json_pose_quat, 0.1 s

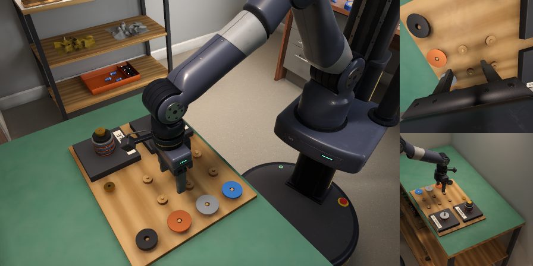R 571 -146 82, -1 0 -100, -26 -97 0, 68. Base. Camera 885 209 656, -56 -48 -68, -66 75 1
{"arm": {"position": [0.571, -0.146, 0.082], "rotation": [0.001, -0.991, 0.131, 0.004], "gripper": 0.068}, "base": [0.000, 0.000, 0.000]}

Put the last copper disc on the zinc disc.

{"arm": {"position": [0.602, -0.106, 0.067], "rotation": [0.003, -0.991, 0.131, 0.002]}}
